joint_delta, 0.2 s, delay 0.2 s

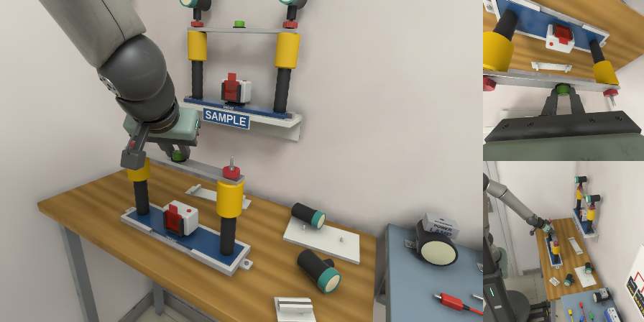R joints 69 5 -21 139 105 17 -121, 104 -453 213, 27 -63 -73, 92 39 0, 22. Torso joints 517. Base. Camera -216 -95 394, 41 -83 -38, -88 -46 7

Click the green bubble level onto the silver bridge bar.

R500501500500502500498514 B500500500
